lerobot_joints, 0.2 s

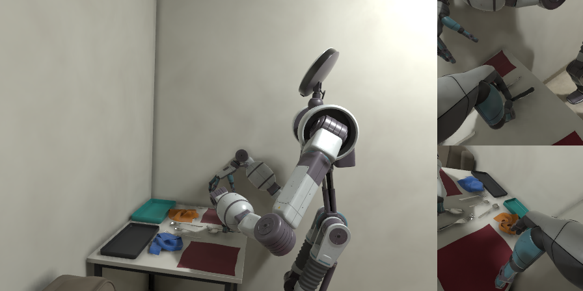R joints 11 4 17 128 26 -97 -28, 506 -283 157, 0 0 -100, 92 39 0, 119, tips 21 -14 152, 30 130 154, 6 130 155. L joints 37 38 -58 111 65 -63 -42, 433 3 29, 0 0 -100, 8 100 0, 0, tips 24 -46 133, 27 -68 135, 9 -55 83. Torso joints 554. Base. Camera 266 1489 704, 16 -98 -14, -98 -17 6
{"right_j1.pos": 10.7, "right_j2.pos": 3.7, "right_j3.pos": 17.2, "right_j4.pos": 127.5, "right_j5.pos": 26.0, "right_j6.pos": -97.4, "right_j7.pos": -28.5, "right_grip.pos": 100, "right_thumb_x.pos": 21.3, "right_thumb_y.pos": -13.6, "right_thumb_z.pos": 151.9, "right_index_x.pos": 30.0, "right_index_y.pos": 129.6, "right_index_z.pos": 153.6, "right_middle_x.pos": 5.7, "right_middle_y.pos": 130.2, "right_middle_z.pos": 154.5, "left_j1.pos": 36.5, "left_j2.pos": 37.5, "left_j3.pos": -58.0, "left_j4.pos": 111.2, "left_j5.pos": 65.5, "left_j6.pos": -63.4, "left_j7.pos": -41.8, "left_grip.pos": 0, "left_thumb_x.pos": 23.8, "left_thumb_y.pos": -45.7, "left_thumb_z.pos": 133.2, "left_index_x.pos": 27.4, "left_index_y.pos": -67.6, "left_index_z.pos": 135.5, "left_middle_x.pos": 8.8, "left_middle_y.pos": -54.7, "left_middle_z.pos": 83.1, "t1.pos": 553.7, "forward.pos": 0.0, "left.pos": 0.0, "turn_left.pos": 0.0}

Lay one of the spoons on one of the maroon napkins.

{"right_j1.pos": 10.7, "right_j2.pos": 3.7, "right_j3.pos": 17.2, "right_j4.pos": 127.5, "right_j5.pos": 26.0, "right_j6.pos": -97.4, "right_j7.pos": -28.5, "right_grip.pos": 100, "right_thumb_x.pos": 21.2, "right_thumb_y.pos": -13.5, "right_thumb_z.pos": 151.9, "right_index_x.pos": 30.0, "right_index_y.pos": 129.5, "right_index_z.pos": 153.6, "right_middle_x.pos": 5.7, "right_middle_y.pos": 130.2, "right_middle_z.pos": 154.5, "left_j1.pos": 36.9, "left_j2.pos": 37.7, "left_j3.pos": -57.8, "left_j4.pos": 111.9, "left_j5.pos": 65.6, "left_j6.pos": -63.9, "left_j7.pos": -41.2, "left_grip.pos": 0, "left_thumb_x.pos": 24.2, "left_thumb_y.pos": -48.0, "left_thumb_z.pos": 131.4, "left_index_x.pos": 27.3, "left_index_y.pos": -66.2, "left_index_z.pos": 133.8, "left_middle_x.pos": 8.8, "left_middle_y.pos": -54.7, "left_middle_z.pos": 83.0, "t1.pos": 553.8, "forward.pos": -0.1, "left.pos": 0.0, "turn_left.pos": 0.0}
